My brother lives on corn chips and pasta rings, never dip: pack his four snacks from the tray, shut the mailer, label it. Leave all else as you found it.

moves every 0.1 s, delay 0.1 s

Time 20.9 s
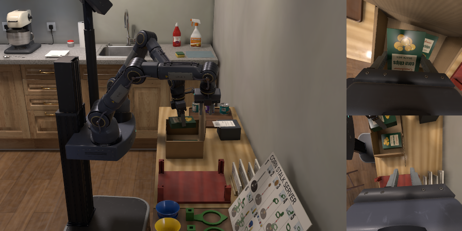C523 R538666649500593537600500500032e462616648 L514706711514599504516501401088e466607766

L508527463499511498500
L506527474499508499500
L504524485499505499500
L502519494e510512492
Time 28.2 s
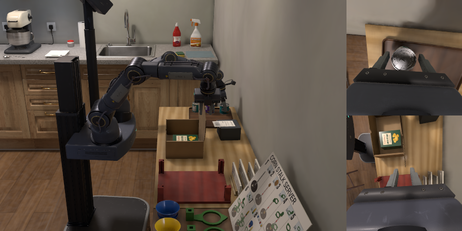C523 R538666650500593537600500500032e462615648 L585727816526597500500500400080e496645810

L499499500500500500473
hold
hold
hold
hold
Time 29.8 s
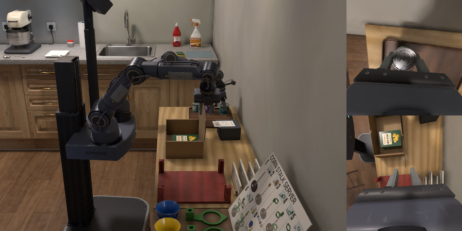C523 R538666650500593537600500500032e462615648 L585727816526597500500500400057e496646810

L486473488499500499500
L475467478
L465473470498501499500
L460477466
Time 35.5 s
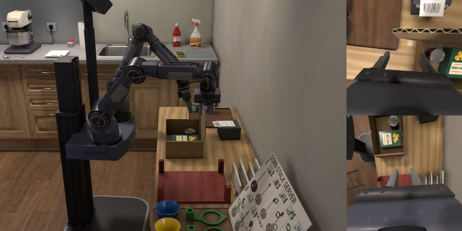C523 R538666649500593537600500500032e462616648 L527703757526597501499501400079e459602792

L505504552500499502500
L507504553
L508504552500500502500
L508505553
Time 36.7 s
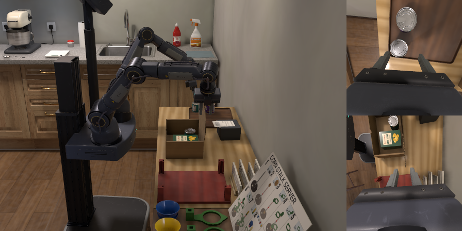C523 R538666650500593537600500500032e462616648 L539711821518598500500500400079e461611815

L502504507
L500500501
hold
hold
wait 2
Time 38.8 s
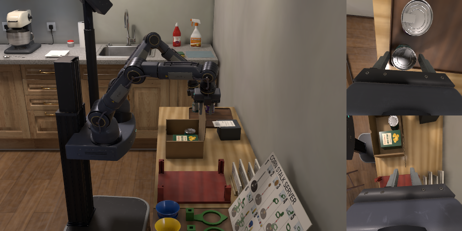C523 R538666650500593537600500500032e462616648 L541727824517598500500500400079e471619818

hold
hold
hold
hold
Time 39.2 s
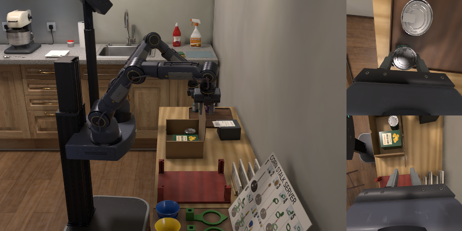C523 R538666650500593537600500500032e462616648 L541727824517598500500500400057e471619818

hold
L498486494500500500495
L495473485
L491467470
L488470457
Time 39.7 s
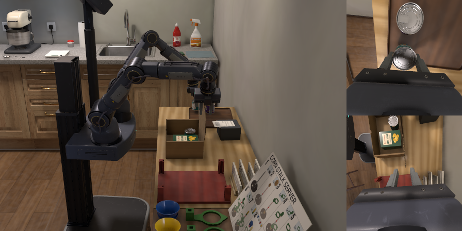C523 R538666650500593537600500500032e462616648 L540720820517598500500500400057e468616816

L486474450
L485478449501500500500
L485480448
L485482448
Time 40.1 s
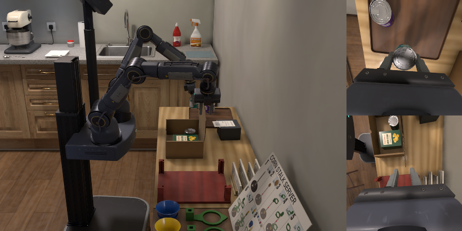C523 R538666649500593537600500500032e462616648 L534710799518598501500501400057e461608808

L485483447
L485485447
L484485446500500500500
L485486447
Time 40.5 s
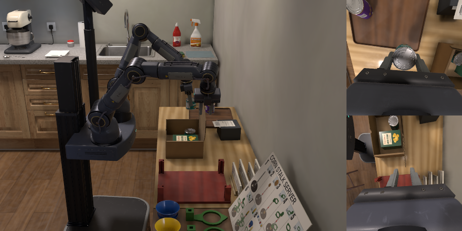C523 R538666649500593537600500500032e462616648 L528703776518598501500501400057e457604802

L484487446
L484489446
L484491447500500500500
L484493445
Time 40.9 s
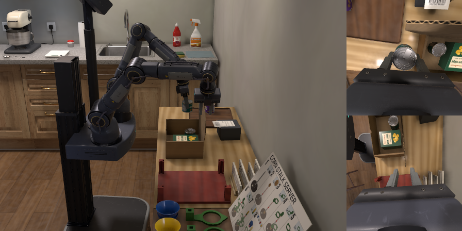C523 R538666649500593537600500500032e462616648 L522698753518598502500502400057e456602794

L484500446
L483508447
L483521454
L485533461498500500500e520510470
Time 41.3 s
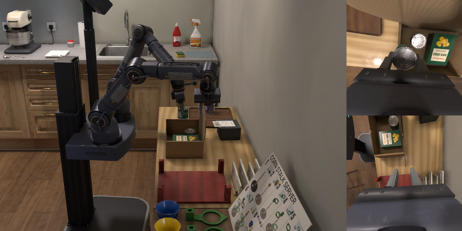C523 R538666649500593537600500500032e462616648 L515700730517598502500502400057e460602783

L488541474e521513473
L490544484
L493538492
L495534497
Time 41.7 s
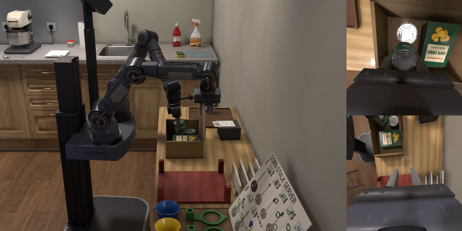C523 R538666649500593537600500500032e462616648 L510716720518598501501501400057e467607770

L498527500
L499516501
L499507501
L498503501
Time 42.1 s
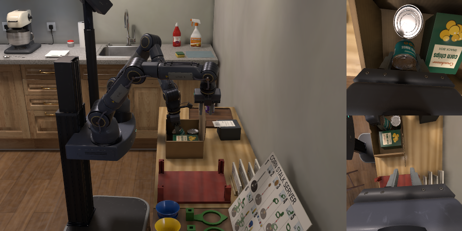C523 R538666649500593537600500500032e462616648 L510726719517598501501501400057e471611764

hold
hold
L498499500500500504500
L498496500500500507500
L499496500500500510500
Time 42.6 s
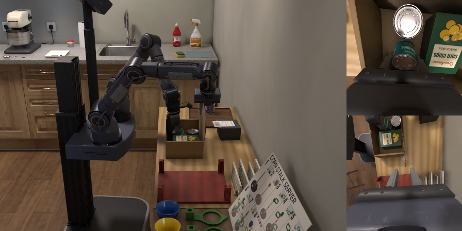C523 R538666649500593537600500500032e462616648 L509726719516599501501501400057e472611764

L499498501500500512500
L499500501500500513500
L500501501499500512500
L499501501499500512500
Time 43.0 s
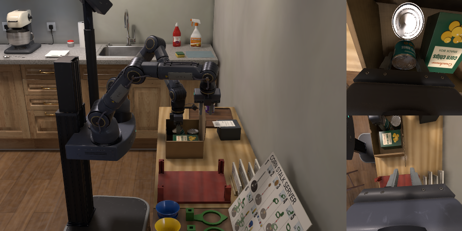C523 R538666649500593537600500500032e462616648 L509726719499600501500501400057e478615768

L499500501500500512500
L499503501500500511500
L500505501500500508500
L499504501500500504500
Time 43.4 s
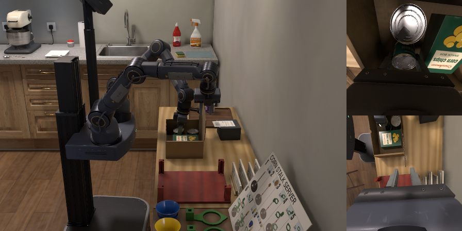C523 R538666649500593537600500500032e462616648 L509727719482598501500501400057e485621770

L499502501
L499502501500500500500
hold
hold
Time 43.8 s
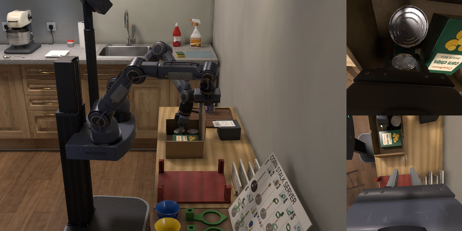C523 R538666649500593537600500500032e462616648 L510727719477597501500501400057e487623770

L498502501500500499513
hold
hold
hold
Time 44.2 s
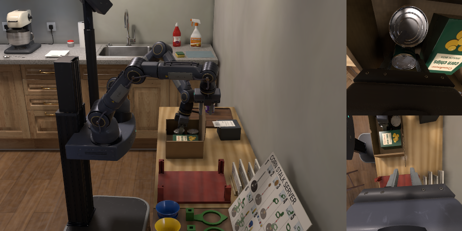C523 R538666649500593537600500500032e462616648 L509728719477597500500501400064e487623770

hold
hold
L500497501
L500484501499501499500
L501469502499504498495
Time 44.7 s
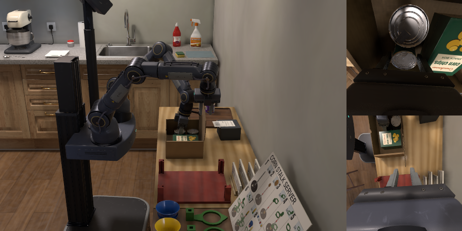C523 R538666649500593537600500500032e462616648 L509728719478597501500501400070e487623770

L502459505497509497500
L503455508496513495500
L504457512495516495495
L504462514495517495495
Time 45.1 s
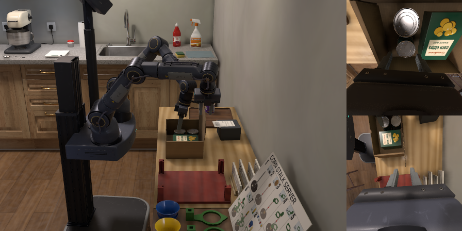C523 R538666649500593537600500500032e462616648 L511712721482598499489497401065e480616776

L505467517495517495495
L506469519495517494495
L506471520495517494495
L506473520495517495495
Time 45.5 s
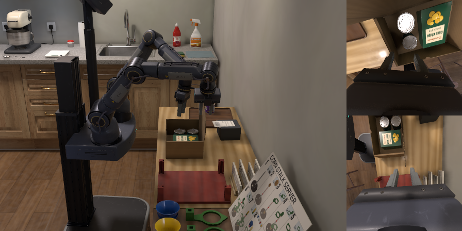C523 R538666649500593537600500500032e462616648 L513697727490599495464491407055e472610786

L506474520495517495495
L506475519495517494495
L505476519496517494495
L506475520495517495495e488498520
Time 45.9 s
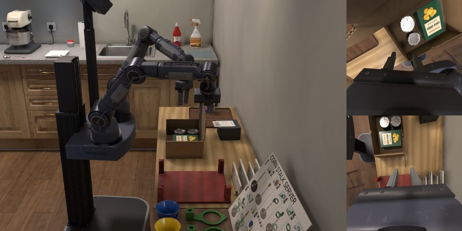C523 R538666649500593537600500500032e462616648 L516686735496599489441489420045e465606795

L507476520495517495495
L508477520495517495495
L508479518495517495495
L509481518495517495500
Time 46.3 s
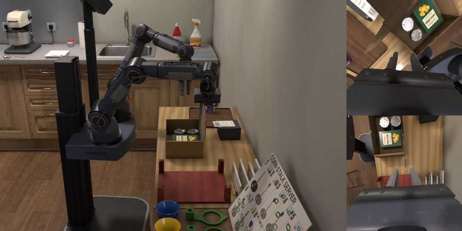C523 R538666649500593537600500500032e462616648 L519676743500598483422489439035e460605803

L511483517495517494500
L513485516495518494500
L516488515495517495500
L518490513495517495500
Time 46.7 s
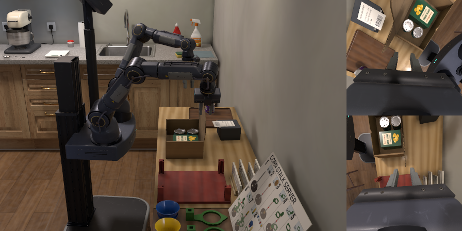C523 R538666649500593537600500500032e462616648 L524669751502597475408492462033e457606808

L519492513495517495500
L519494512494517495500
L519498510495516496500
L518501508496514496500
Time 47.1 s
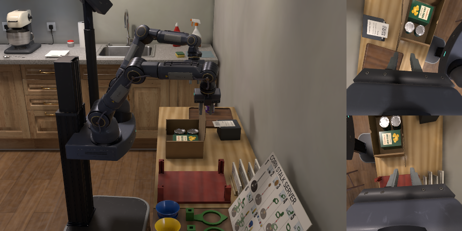C523 R538666649500593537600500500032e462616648 L533665756502594466401497486033e461609811

L510501504497508498500
L502500501
hold
hold
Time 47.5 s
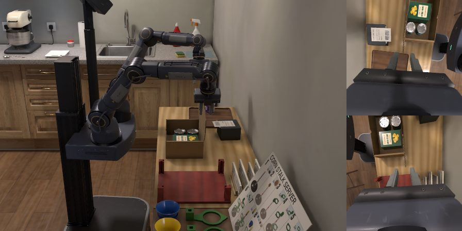C523 R538666649500593537600500500032e462616648 L538666758500593462400499500033e466612812

R500508504 L501508498
R501517508 L502517495500500499500
R501521510 L501522493
R500521510 L500521493
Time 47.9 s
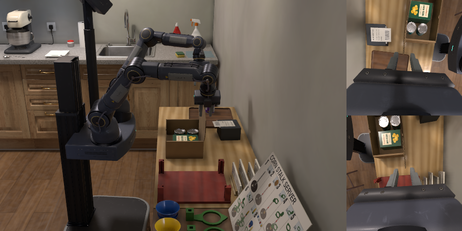C523 R538669651500593537600500500032e462616649 L538670757500593462400500500033e467613812

R500520509 L499520493
R499518508 L499517493
R499510504 L499510496
hold
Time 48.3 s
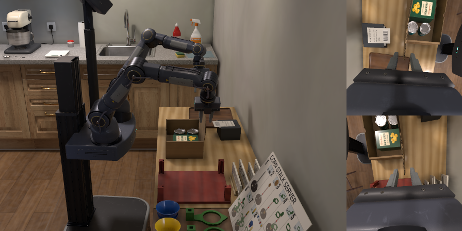C523 R539678655499593537600500501032e462615649 L539678754500593462400500500033e469614812

L499499500
R499499500500501500468 L499499500500500500467
hold
hold
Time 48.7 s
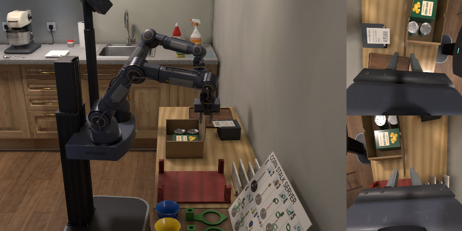C523 R539679655500593537600500500032e462615649 L539679753500593462400500500033e469614811

hold
hold
hold
R498499501500501500500 L498499500500499500500
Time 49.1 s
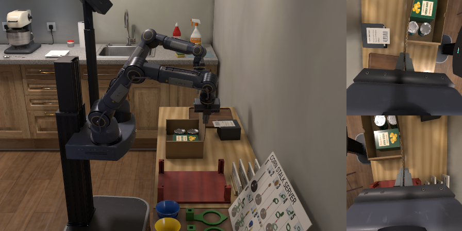C523 R539679655500593537600500500002e462615649 L539679753500593462400500500002e469614811

R494499501500507500500 L494499500500492500500
R489499501500514499500 L490499499500485500500
R487499502500518499500e479484505 L488499498500482500500
R487499503500519500500 L488499498500481500500
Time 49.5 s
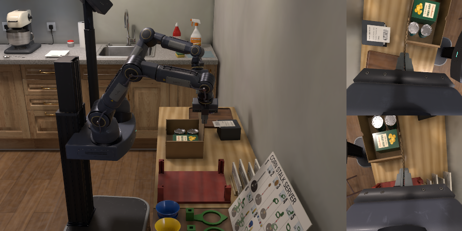C523 R537679655504593537599500489002e458612649 L537679753505593463401500489002e466612812

R488499504500519501500 L488499497500481501500
R488499505500519501500 L488499496500481501500
R489499506500519500500 L488499495500481500500
R489499506500519500500 L488499495500481500500
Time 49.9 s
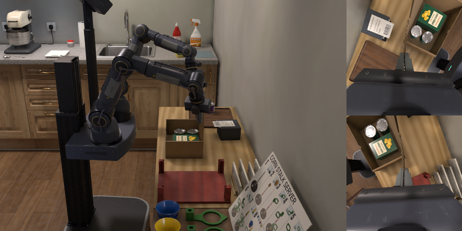C523 R532679656515593535592500462002e448606651 L532679752515593465408500462002e457607810

R489499507500519500500 L489499494500481501500
R490499507500519500500 L490499493500481501500
R490499508500519500500 L490499492500481500500
R491499508500519500500 L491499492500481500500
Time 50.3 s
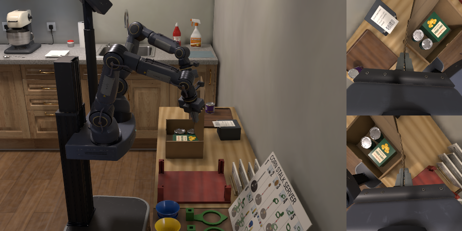C523 R528679659524593529578500437002e439602653 L528679750524593471422500437002e451603808

R491499509500518500500 L491499491500482501500
R492499509500518500500 L492499491500482501500
R493499510500518500500 L492499490500482501500
R493499511500519500500 L492499490500481500500
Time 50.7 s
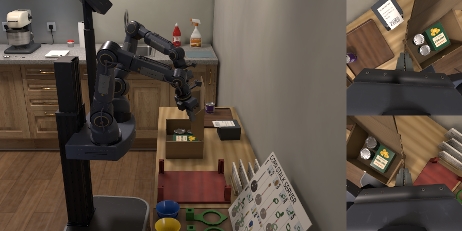C523 R525679662531593521558500418002e432600654 L525679746531593479443500418002e448601805

R494499511500519500500 L494499489500481500500
R495499511501518500500 L495499489500482501500
R495499511501519500500 L496499489499482500500
R495500511500519499500 L495500489499482500500
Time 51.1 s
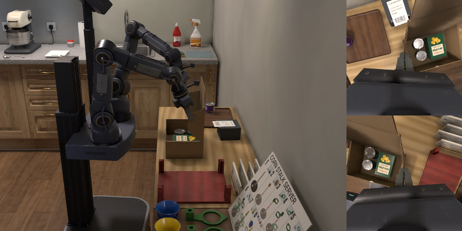C523 R522679667535593512533500405002e428598655 L522679742536593489468501405002e449600801

R494501511500518498500 L494501488499482498500
R493502511501517497500 L492502489499483495500
R490504511501517496500 L490504489499484492500
R488506510502515495500 L489506490499486489500
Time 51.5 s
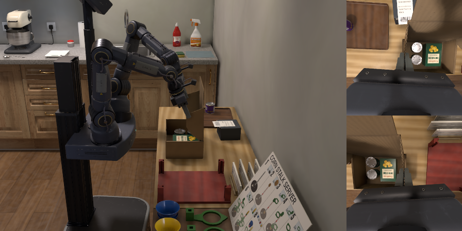C523 R520680671540591502506500400002e425598656 L520680737541591498494501400002e450599795

R485509506502509495500 L486509494499491485500
R483512502501504494500 L484512498499497482500
R482515500501501493500 L483515500500500481500
R482517500501500492500 L483516500500500481500e500499489
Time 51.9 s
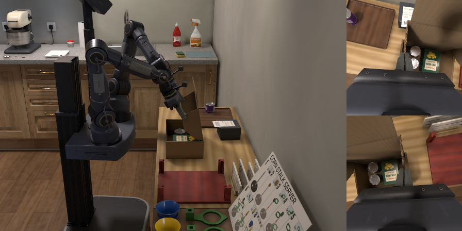C523 R515683674551586497492502400002e418598654 L515683734558581504509499400002e447598791

R483518500501500492500 L484518500500500482500
R485518500500500493500 L486518501500501484500
R487517499499499494500 L488518502501503486500
R488517498498497495500 L489517503503504488500
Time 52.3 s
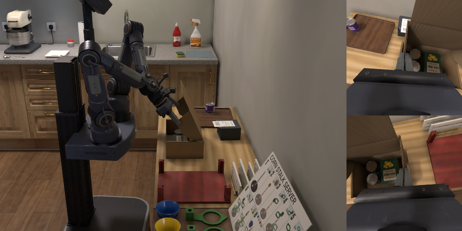C523 R509690674563577498493504400002e413599651 L509689734580560504508496400002e448597784

R492513499498497497500 L492513503502504492500
R495507500499498500500 L496508501
R498503501
hold
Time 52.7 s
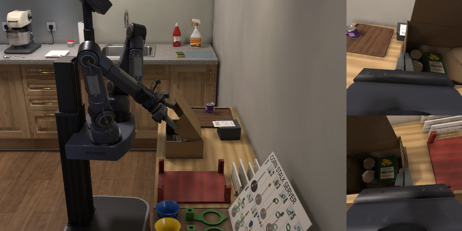C523 R506694673569572499497502400002e412599651 L506694735588548502503498400002e452599775

hold
hold
R499502501500500502514
hold
hold
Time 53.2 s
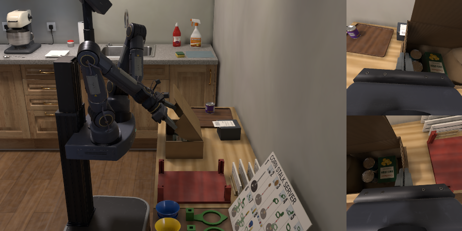C523 R505694673569573499497502400002e412599651 L506694735588548502503498400002e452599775

hold
L499503501
hold
R498498501
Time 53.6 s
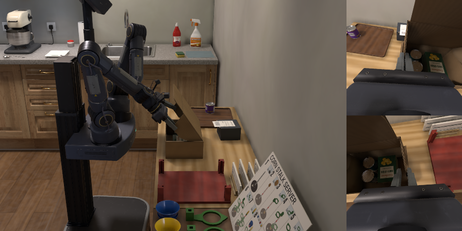C523 R505695673568573499497502400016e412599651 L506694735588547502503498400002e452599774

R490487501
R483476501500500501500
R482468502500500505500e465517474
R487465504500500509500e477516476
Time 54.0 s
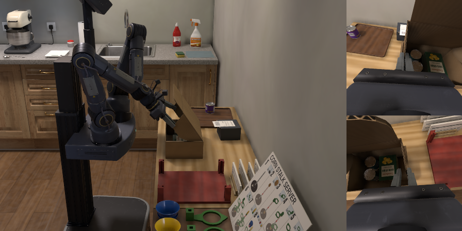C523 R502690673567574499497502400016e404601647 L506694735588547502503498400002e452599774

R490462506500499512500
R491455506499499515500
R492451507499499516500
R492448508500499517500
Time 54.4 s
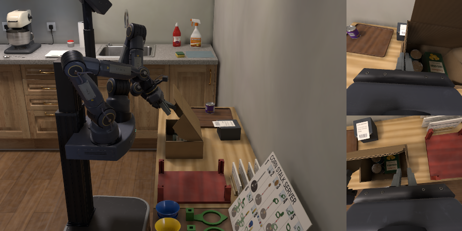C523 R497674675554584500497501400016e398606639 L506694735588547502503498400002e452599775

R497452512500499518500
R509462521499499517500
R522474529499499516500
R531487533499500514500
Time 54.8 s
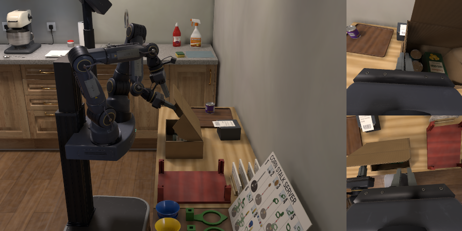C523 R496654680532595501499501400016e407601646 L506694735588547502503498400002e452599774

R532499533499500511500
R523512528499500507500
R510518519500500504500
R497520511
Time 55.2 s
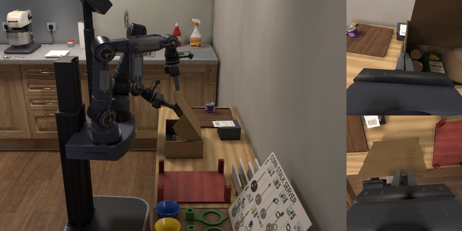C523 R508653694516599500500500400016e427596664 L506694735588547502503498400002e452599774

R487519505
R481517501500500497500
R481517500500500495500
R483519500500500494500
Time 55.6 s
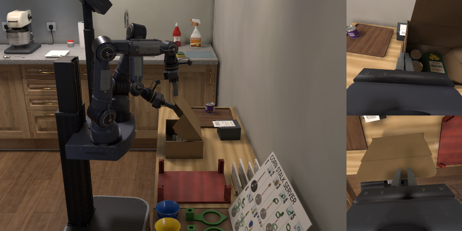C523 R505661697516599500500500400016e425596663 L506694735588547502503498400002e452599774

R485522500500500494500
R488524500500500494500
R493526500500500495500
R497526500500500495500
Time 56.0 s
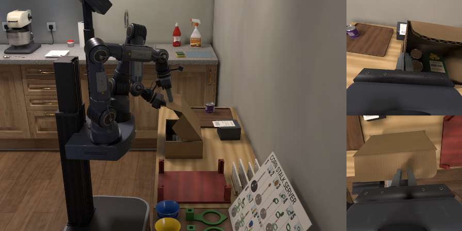C523 R499670697525597500500500400016e419597657 L506694735588548501503498400002e452599774

R499521500500500496500
hold
hold
R499502500500501500500
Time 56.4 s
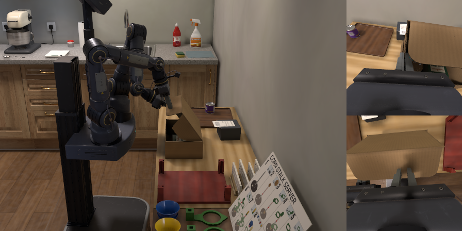C523 R499678697531595501501500400016e418597657 L506694735588548502503498400002e452599774

hold
hold
L500500501500500501512
hold
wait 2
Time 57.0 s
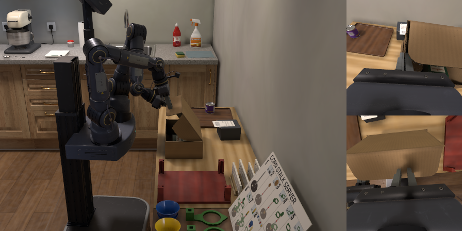C523 R499678697531595500500500400016e418597657 L506694735588548501503498400002e452599775

hold
hold
L498499500
L490494502500500502500
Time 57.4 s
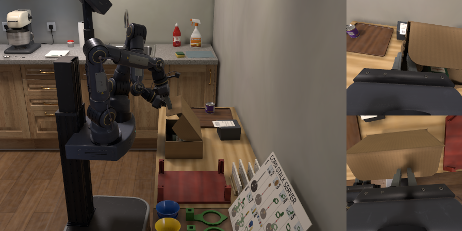C523 R499678697531595500500500400016e418597657 L506694735587549502503498400014e452599775

L480486506499501503500
L482483514496502508500
L493484521494503514500
L501485524493504517500
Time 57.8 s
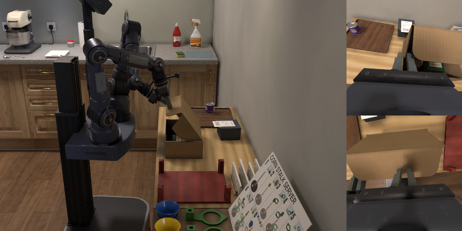C523 R499678697531595501500501400016e418597657 L500689739583556498501495400014e445597786

L505486521493505517486
L508487516493505517500
L512488510493505516500
L517489504493505517500
